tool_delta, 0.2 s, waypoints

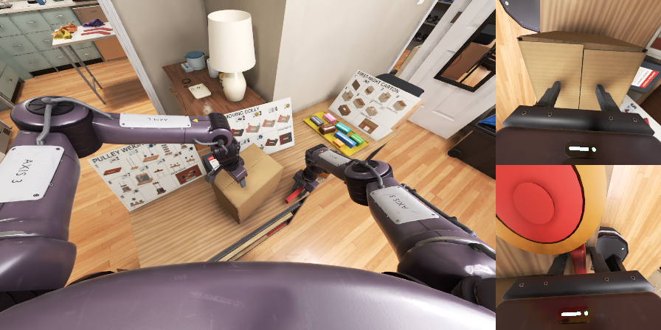R 265 796 395, -18 97 -15, 64 0 -77, 45. L -45 579 349, 12 99 10, -67 0 75, 69. Base. Head 0 54. Camera 811, 0 81 58, 100 0 0

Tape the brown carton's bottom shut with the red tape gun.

R499501500 L502501504500500500501 B500500500 E499500
